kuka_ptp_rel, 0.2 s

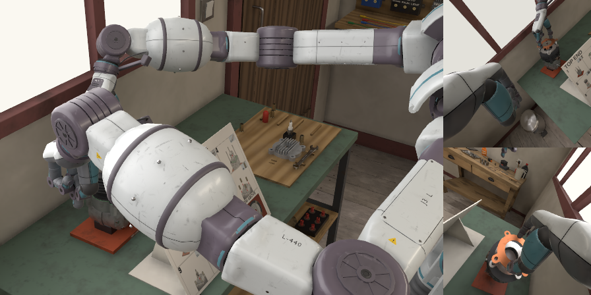R joints 88 12 -67 51 98 -74 -44, 841 73 284, -13 3 -99, 20 98 0, 49, tips 21 10 153, 22 103 155, 8 56 79. L joints 78 74 -53 97 92 -68 -10, 678 473 406, 0 0 -100, -87 50 0, 0, tips 30 -55 100, 26 -60 154, 8 -55 93. Torso joints 548. Base. Camera 178 1207 1038, 25 -82 -51, -95 -31 3

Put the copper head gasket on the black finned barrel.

R: PTP_REL {A1 -0.05, A2 0.10, A3 -0.38, A4 0.38, A5 -0.67, A6 0.35, A7 0.74}
R: GRIP(33.8)
